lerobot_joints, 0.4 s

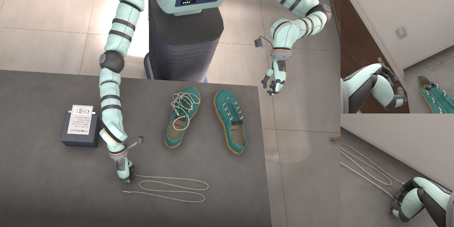R joints 62 43 -14 46 67 -65 38, 728 -393 -3, 10 29 -95, 95 -32 0, 0, tips 15 31 90, 16 43 92, 5 37 60. L joints 70 60 -38 120 67 -84 97, 582 119 201, 32 -34 -88, -94 0 -34, 7, tips 15 -25 90, 15 -54 92, 5 -36 62. Torso joints 177. Base. Camera 917 -356 1014, -36 14 -92, 23 97 6
{"right_j1.pos": 61.5, "right_j2.pos": 43.1, "right_j3.pos": -13.9, "right_j4.pos": 46.3, "right_j5.pos": 67.2, "right_j6.pos": -65.4, "right_j7.pos": 38.3, "right_grip.pos": 0, "right_thumb_x.pos": 14.6, "right_thumb_y.pos": 31.4, "right_thumb_z.pos": 90.2, "right_index_x.pos": 15.8, "right_index_y.pos": 43.2, "right_index_z.pos": 91.8, "right_middle_x.pos": 5.4, "right_middle_y.pos": 36.9, "right_middle_z.pos": 60.0, "left_j1.pos": 69.8, "left_j2.pos": 59.7, "left_j3.pos": -37.8, "left_j4.pos": 119.6, "left_j5.pos": 66.6, "left_j6.pos": -83.9, "left_j7.pos": 97.5, "left_grip.pos": 9, "left_thumb_x.pos": 14.8, "left_thumb_y.pos": -25.2, "left_thumb_z.pos": 90.0, "left_index_x.pos": 14.6, "left_index_y.pos": -53.5, "left_index_z.pos": 91.8, "left_middle_x.pos": 5.3, "left_middle_y.pos": -36.1, "left_middle_z.pos": 61.9, "t1.pos": 176.6, "forward.pos": 0.0, "left.pos": 0.0, "turn_left.pos": 0.0}

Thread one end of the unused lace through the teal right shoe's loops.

{"right_j1.pos": 61.3, "right_j2.pos": 43.2, "right_j3.pos": -13.9, "right_j4.pos": 46.8, "right_j5.pos": 67.3, "right_j6.pos": -65.8, "right_j7.pos": 38.7, "right_grip.pos": 0, "right_thumb_x.pos": 14.7, "right_thumb_y.pos": 34.8, "right_thumb_z.pos": 88.8, "right_index_x.pos": 16.2, "right_index_y.pos": 38.7, "right_index_z.pos": 89.3, "right_middle_x.pos": 5.4, "right_middle_y.pos": 36.9, "right_middle_z.pos": 56.3, "left_j1.pos": 69.9, "left_j2.pos": 59.7, "left_j3.pos": -37.8, "left_j4.pos": 119.6, "left_j5.pos": 66.6, "left_j6.pos": -83.9, "left_j7.pos": 97.5, "left_grip.pos": 9, "left_thumb_x.pos": 14.9, "left_thumb_y.pos": -25.3, "left_thumb_z.pos": 90.0, "left_index_x.pos": 14.4, "left_index_y.pos": -53.4, "left_index_z.pos": 91.6, "left_middle_x.pos": 5.2, "left_middle_y.pos": -36.2, "left_middle_z.pos": 61.4, "t1.pos": 176.5, "forward.pos": 0.0, "left.pos": 0.0, "turn_left.pos": 0.0}
